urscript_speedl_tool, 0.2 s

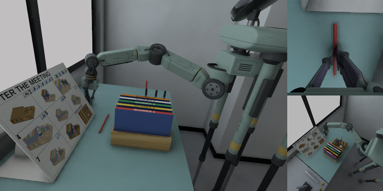R -269 471 878, -8 100 0, -100 -8 5, 8. Base. Camera 1269, 4 41 91, 99 -10 0

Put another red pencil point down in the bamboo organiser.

speedl(in_tool([-0.011, -0.016, -0.058, 0.08, 0.03, -0.34]), a=5)
rq_move(255)
set_base([0.000, 0.000, 0.00])
